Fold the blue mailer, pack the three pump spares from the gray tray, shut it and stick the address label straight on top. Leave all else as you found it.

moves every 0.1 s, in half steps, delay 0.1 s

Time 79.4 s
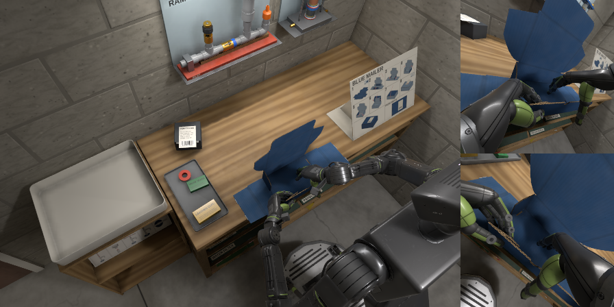C558 R582788388507599491437511577096t515488623i521601626m504606625r488607622l472605602e663760401 L565787376579544543547503412005t516462624i521442625m504442625r487443621l472444609e546770258

R505536496511500509500
R504534498507500504500
R504530498503500502500
R505526496 Lt500492497
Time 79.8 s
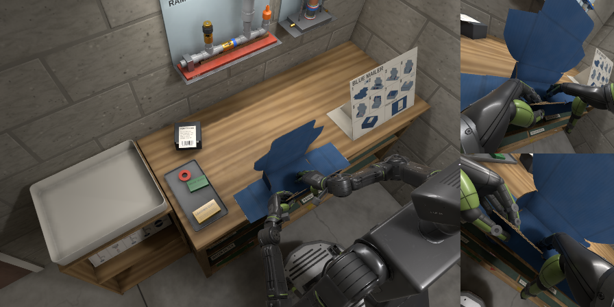C558 R582795388499600500439499579096t515488623i521601626m504605625r488607622l472605602e668763398 L565787376579544543547503412005t516462624i521442625m504442625r487443621l472445609e546770258

R505528496i500505498 Lt500490496i499505498m500503499r501502499
Ri501505498 Lt500489496i499506498
Ri501506498 Lt501488496
Rm502500503
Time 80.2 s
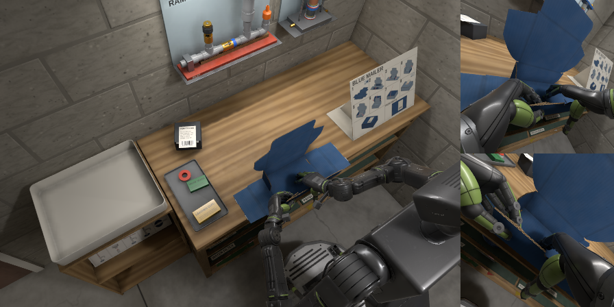C558 R582796388496600504439494579096t515487623i520603625m503607624r488607622l472605602e669764397 L565787376579544544547503412005t515462623i521442625m504442625r487443622l472445609e546770258

Ri501506498
Ri500503499
Ri500499500
R504526500m503499503
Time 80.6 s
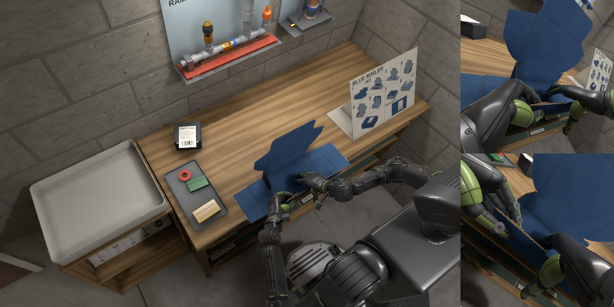C558 R582796387496600505439494579096t515487623i521609623m503607624r488607622l472605602e669764397 L565787376579544544547503412005t515462623i520442625m504442625r488443622l472445609e546770258

Ri500498501
R502528501
R502530501
hold
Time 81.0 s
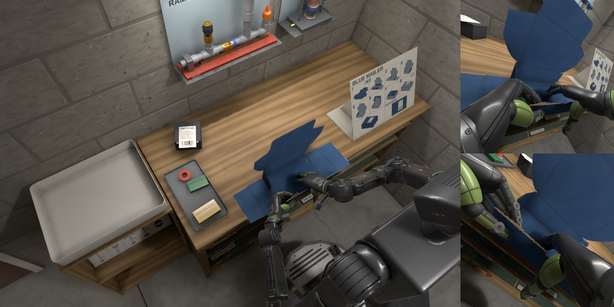C558 R582796388495600506439493579096t515487623i521606624m503606625r488607622l472605602e669764397 L565787376579544544547503412005t515462623i520442625m504442625r488442622l472445609e546770258

hold
R504530500488494490500 L495500504498498499500t501492497i500504499r500502499
R506530502488490490500m503499502e510492511 L488500504497498498500t500498500i500501500m500501500r500501500
R508530505488484490500 L476500501496498500500t500501500i500499500m500499500r500499500l500499500
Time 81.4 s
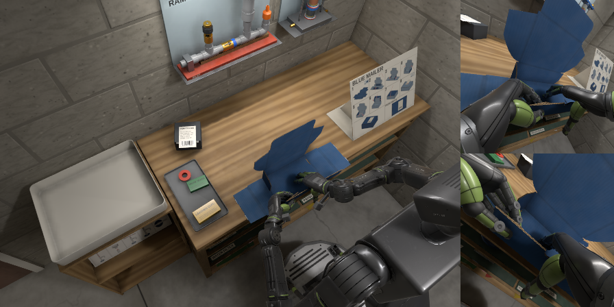C558 R583797388495600506438492578096t515487623i521606624m503607625r488607622l472605602e669764397 L565787376579544544547503412005t515462624i520442625m504442625r488442622l472445609e546770258

R512530507487478487500m504499503 L460500496494498498500
R514530509487474487500 L448500481496496500500t500502499i500497500m500496500r500496500l500497500
R514530509487474487500 L443500466497494501500t500498499i500500499m500499500r500499500l500499500
R514530509489474488500 L450502447500490500500t500507499i500492499m500492500r500491500l498489500
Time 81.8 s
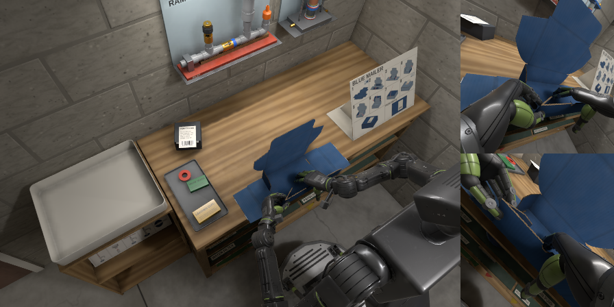C558 R584796389494600506427492568096t515487623i521606624m504607625r488607622l472605602e674761400 L556787373578545544549500413011t515466624i521440625m504440625r488440622l472443609e543767257

R514530509489472488500 L462502433504482500500t500507500i500493500m500494500r500493500l500493500
R515530507487472487500 L473506424511474502500t500519501i500482501m500486500r500482500l499481500
R513530506487472487500 L477512420515470502500t500507501i500495501m500494501r500494500l501491500
R512530507490472486500 L480526423516468505500t500516500i500486500m500485500r500486500l499483500
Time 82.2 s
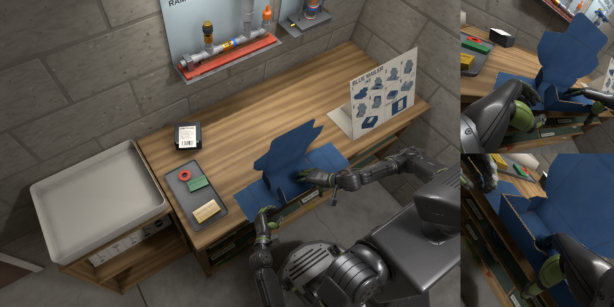C558 R586796391494600505416492553096t515487623i521606624m504608626r488607622l472605602e681757404 L548788357569543558562505422034t515477624i521427625m504429625r487428622l471429610e548760241

R511530509490474486500 L480542431516468508500t500504500i500498500m500496500r500497500l501494500
R512530510490474486500m503497502 L482562446515470507500t500512500i500489500m500489500r500489500l501488500
R512530510491474485500 L485576464513476506500
R510530511491474485500m502494502e502470523 L488582490507486504500
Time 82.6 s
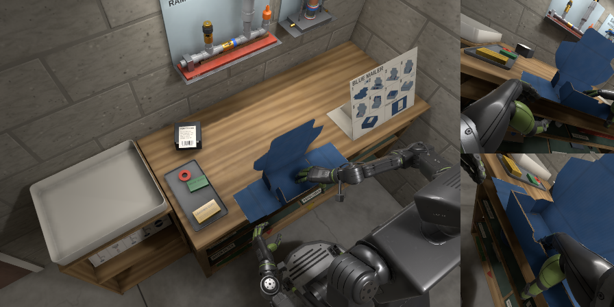C558 R588797393493600504406492534096t515487623i521606624m505611625r488607622l472605602e687751408 L543800343550538578579517441057t515489624i521417626m504417625r487417622l472414610e584765238

R510530511491476485500 L484572514503494502500e513532546
R510530506491482485500t501501500m502492502 L475548532
R508528503494488484500m502491502 L472524541
R507528500494494484500m502490503 L478508536
